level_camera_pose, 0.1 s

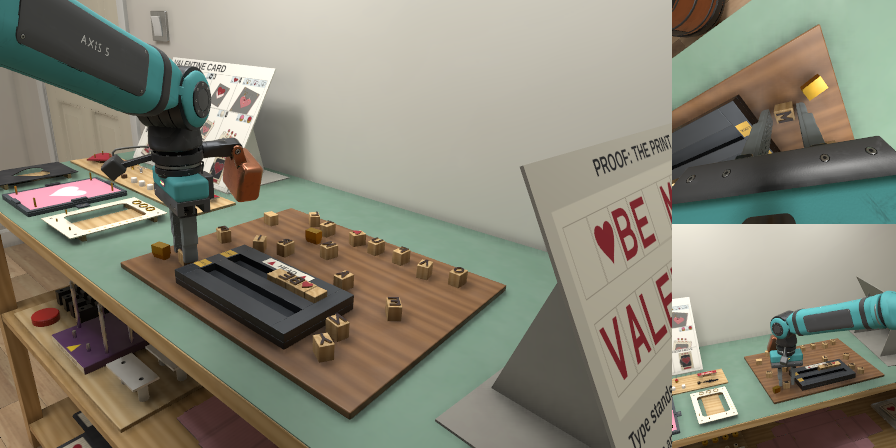R -217 316 676, 0 100 0, -56 0 83, 33. Camera 351, 1 37 93, 100 -3 0
R446579419500600500444500583033

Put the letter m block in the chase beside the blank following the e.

R446579419500600500444500583000
